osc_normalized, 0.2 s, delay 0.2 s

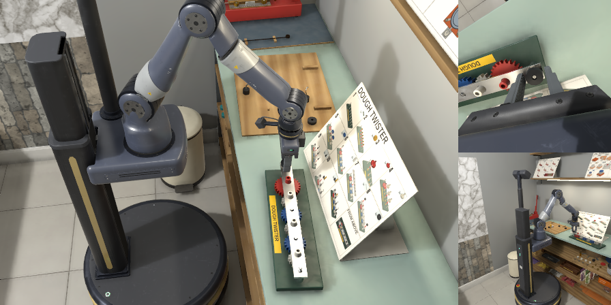R 466 -171 77, -1 1 -100, 13 99 1, 39. Base. Camera 192 -1176 1162, 7 70 -71, 99 -12 -2

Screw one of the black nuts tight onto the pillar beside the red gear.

[0.003, 0.001, -0.001, 0.003, -0.001, 0.621, 0.29, 0.000, 0.000, 0.000]
